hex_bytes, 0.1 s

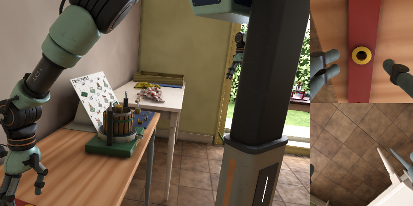R 531 161 1439, 0 100 0, -83 0 -56, 126, tips 0 -75 146, 12 74 147, -12 74 147. L -301 408 504, 0 100 0, 32 0 95, 59, tips 0 38 145, 12 -37 147, -12 -38 147. Base. Camera 1228, 2 25 97, 100 -7 0

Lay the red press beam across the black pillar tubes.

80080080080080080000080080080080080080080080080080080188380080080094D8007E77FA8008107FA8008197FA800800800
